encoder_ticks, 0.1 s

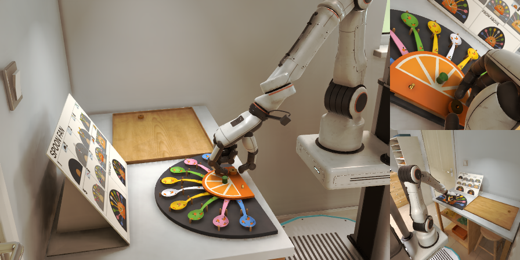R joints -31 -1 133 -57 26 65, 506 215 29, 0 0 -100, 100 3 0, 16, tips 24 40 154, 25 93 157, 9 62 105, -14 57 93, -30 55 84. Torso joints 387. Base. Camera 732 1252 627, -10 -91 -39, -99 12 -2
1693,2033,3558,1403,2349,2787,16,24,40,154,25,93,157,9,62,105,-14,57,93,-30,55,84,387,0,0,2048

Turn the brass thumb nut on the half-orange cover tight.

1696,2034,3558,1401,2346,2789,15,24,41,154,24,93,157,9,62,104,-14,57,92,-30,55,85,387,0,0,2048
